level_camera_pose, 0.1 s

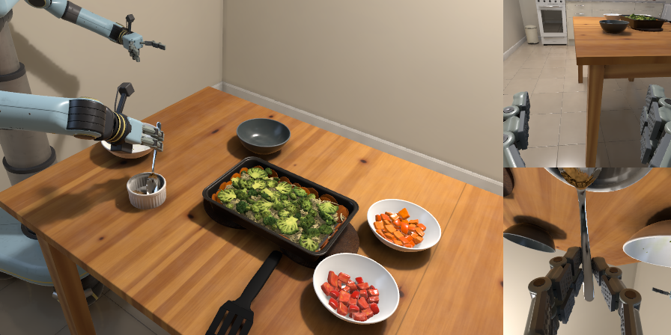R -202 567 859, 41 64 65, -91 27 32, 11. L -351 624 1578, 76 7 -65, -65 2 -76, 104. Camera 1418, 3 59 81, 100 -6 0
R450642465541564565409527532011 L412656644576507435435502424104

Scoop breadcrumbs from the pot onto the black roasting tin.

R451646464547569554412535532008
